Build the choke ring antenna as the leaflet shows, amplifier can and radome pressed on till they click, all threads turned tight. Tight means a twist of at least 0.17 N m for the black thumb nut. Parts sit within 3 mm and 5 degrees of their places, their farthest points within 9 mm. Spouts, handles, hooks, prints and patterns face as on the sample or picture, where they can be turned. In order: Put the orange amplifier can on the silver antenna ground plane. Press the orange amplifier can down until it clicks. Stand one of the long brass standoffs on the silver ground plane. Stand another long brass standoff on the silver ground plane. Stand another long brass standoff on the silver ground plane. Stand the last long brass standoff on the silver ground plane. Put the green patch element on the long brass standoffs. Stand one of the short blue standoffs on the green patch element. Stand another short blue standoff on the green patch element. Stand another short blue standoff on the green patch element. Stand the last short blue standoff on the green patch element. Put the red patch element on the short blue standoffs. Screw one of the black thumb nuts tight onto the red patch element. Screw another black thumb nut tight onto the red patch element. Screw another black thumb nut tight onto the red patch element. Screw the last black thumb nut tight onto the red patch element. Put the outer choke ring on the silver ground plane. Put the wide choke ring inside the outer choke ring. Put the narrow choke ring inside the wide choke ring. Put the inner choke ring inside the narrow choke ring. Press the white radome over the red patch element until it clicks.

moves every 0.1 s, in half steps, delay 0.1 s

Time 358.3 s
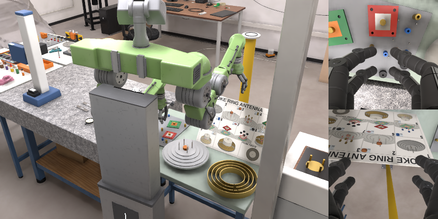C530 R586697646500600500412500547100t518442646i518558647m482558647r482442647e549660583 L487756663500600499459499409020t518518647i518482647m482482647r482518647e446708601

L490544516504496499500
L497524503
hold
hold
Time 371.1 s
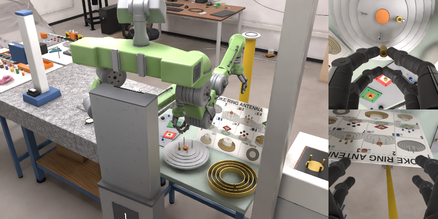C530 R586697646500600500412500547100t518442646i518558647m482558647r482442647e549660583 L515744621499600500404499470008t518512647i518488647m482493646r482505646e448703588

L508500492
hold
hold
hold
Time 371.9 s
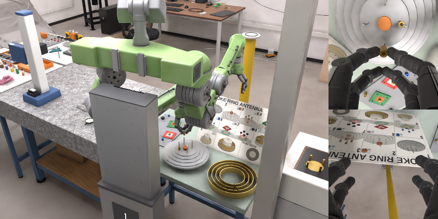C530 R586697646500600500412500547100t518442646i518558647m482558647r482442647e549660583 L518746618500600500402500481008t518512647i518488647m482493646r482505646e450703589

L497520497
L497524497
L498530500
L498542500e496512499
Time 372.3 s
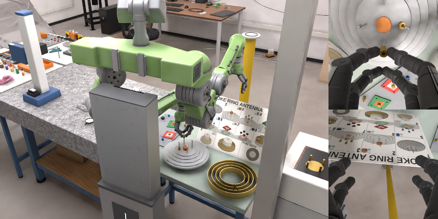C530 R586697646500600500412500547100t518442646i518558647m482558647r482442647e549660583 L518750618500600500402500481008t518512647i518488647m482493646r482505646e449706588

L498548500
L499546498
L499534498
L499518498
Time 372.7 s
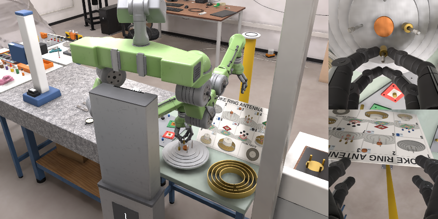C530 R586697646500600500412500547100t518442646i518558647m482558647r482442647e549660583 L518759618500600499402500481008t518512647i518488647m482493646r482505646e448709588

hold
hold
hold
Lt500497499i500504499m500503499r500497499
L498500500t500499500i500501500m500501500r500499500
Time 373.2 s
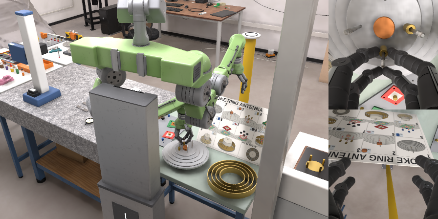C530 R586697646500600500412500547100t518442646i518558647m482558647r482442647e549660583 L518762618500600500402500481008t518512647i518488647m482493646r482505646e447710588

Lt500501500i500499500m500499500r500501500
Lt500502500i500498500m500498500r500502500
Lt500503500m500498500r500502500
Lt500503500i500497500m500497500r500503500
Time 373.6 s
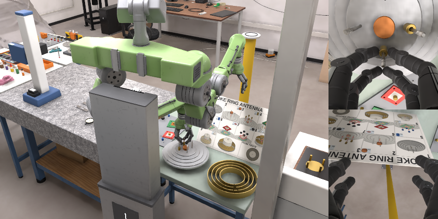C530 R586697646500600500412500547100t518442646i518558647m482558647r482442647e549660583 L518762618500600500402500481012t518514647i518486647m482491646r482507647e448710588

Lt500505500i500495500m500492500r500510500
Lt500502500i500497500m500492500r500510500
hold
hold
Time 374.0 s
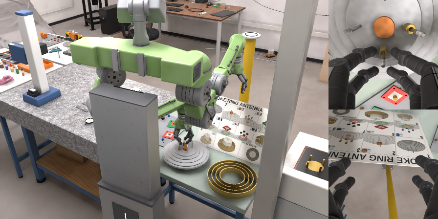C530 R586697646500600500412500547100t518442646i518558647m482558647r482442647e549660583 L518762618500600500402500481020t518518647i518482647m482485646r482514647e448710588

L499490498
L499474498
L499454498
L498434500
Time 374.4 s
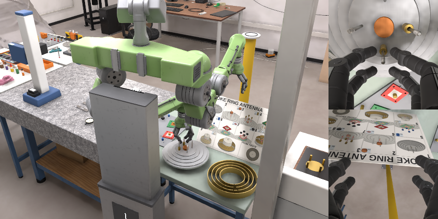C530 R586697646500600500412500547100t518442646i518558647m482558647r482442647e549660583 L518759618500600500402500481020t518518647i518482647m482482647r482518647e448709588

L498434510502504500500
L502452527502508500500
L506474553500514502500
L510488580500522502500
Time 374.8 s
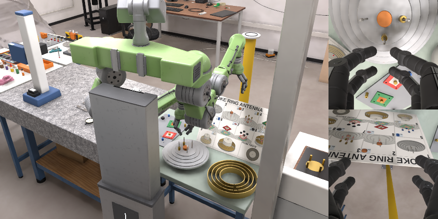C530 R586697646500600500412500547100t518442646i518558647m482558647r482442647e549660583 L518748622500600500401500485020t518518647i518482647m482482647r482518647e450704589

L512498599500530500500
L512504606500534500500
L514508608500534498500
L514512608502534499500
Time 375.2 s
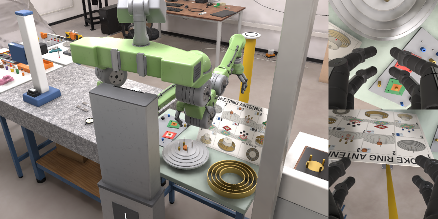C530 R586697646500600500412500547100t518442646i518558647m482558647r482442647e549660583 L521748642499600499400500506020t518518647i518482647m482482647r482518647e458703598

L512518606502534499500
L512524606502534499500
L513530604502532499500
L511538601502534499500
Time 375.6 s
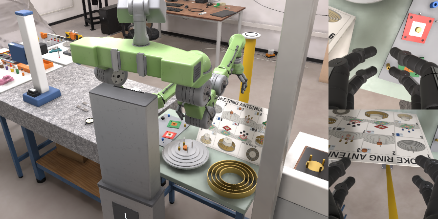C530 R586697646500600500412500547100t518442646i518558647m482558647r482442647e549660583 L524752664500600499404500529019t518518647i518482647m482482647r482518647e467702611

L510548591502532499500
L509558576502530499500
L506556553504526499500
L502546527504518499500e510506521
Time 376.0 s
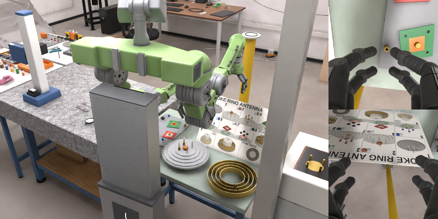C530 R586697646500600500412500547100t518442646i518558647m482558647r482442647e549660583 L526761680499600498412500547020t518518647i518482647m482482647r482518647e474699624

L500530508504510499500e503512507
L499514498502504499500e501508502
Le502500500
hold
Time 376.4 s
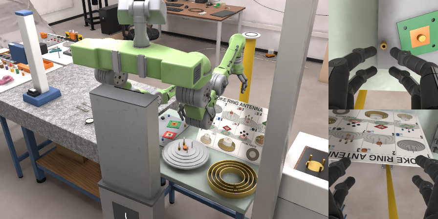C530 R586697646500600500412500547100t518442646i518558647m482558647r482442647e549660583 L527768684500600500416500555019t518518647i518482647m482482647r482518647e475700627

hold
L500516502
L499532504
L498540501
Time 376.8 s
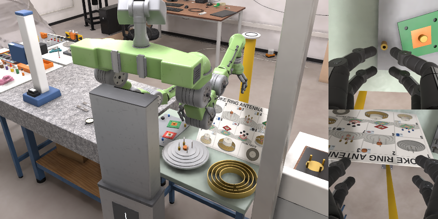C530 R586697646500600500412500547100t518442646i518558647m482558647r482442647e549660583 L527769684500600500416500555019t518518647i518482647m482482647r482518647e475700627

L498534500
L497522497
hold
hold
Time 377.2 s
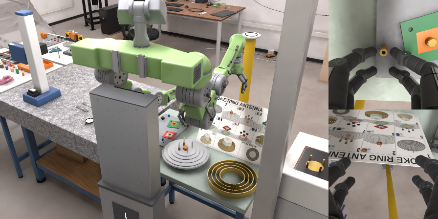C530 R586697646500600500412500547100t518442646i518558647m482558647r482442647e549660583 L527776685500600500416500555019t518518647i518482647m482482647r482518647e476700628

hold
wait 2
Lt500494500i500506500m500505500r500494500
hold
Lt500494500i500506500m500505500r500494500
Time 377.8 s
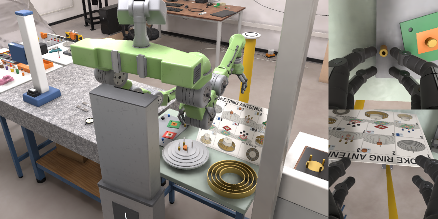C530 R586697646500600500412500547100t518442646i518558647m482558647r482442647e549660583 L527776685500600500416500555018t518517647i518483647m482483647r482517647e476700628

Lt500494500i500506500m500505500r500494500
Lt500499499i500501499m500505500r500494499
Li500501499m500505500r500494500
Lm500505500r500495500
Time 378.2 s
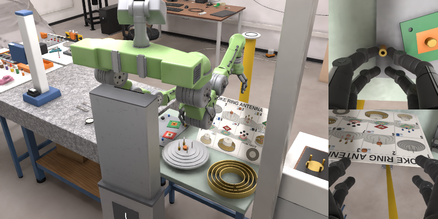C530 R586697646500600500412500547100t518442646i518558647m482558647r482442647e549660583 L527776685500600500416500555009t518512648i518486648m482489647r482509647e476700628

Lm500505500
Lt500495499i500507498m500504498r500496498
Lt500494498i500509496m500506496r500494496
L497488497
